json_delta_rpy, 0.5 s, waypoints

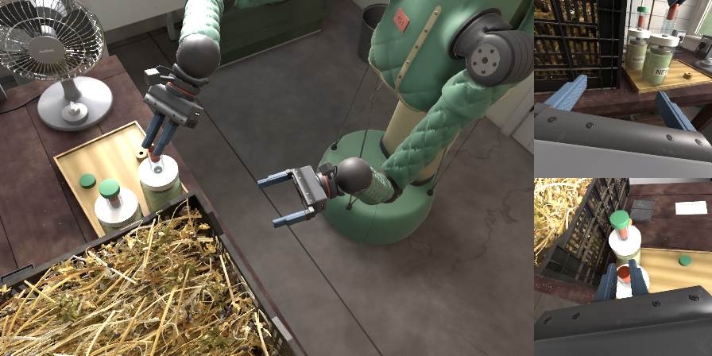R 955 146 1030, 68 36 -64, 48 -88 0, 20. L 747 301 896, 98 -14 -13, -16 -98 -14, 110. Base. Camera 1039 751 1771, -30 -48 -82, -90 44 6

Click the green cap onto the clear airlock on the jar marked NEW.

{"right": {"position": {"x": -0.2, "y": 0.0, "z": -2.7}, "grip": 0.32}, "base": {"forward": 0.0, "left": 0.1, "turn_left": 0.0}}
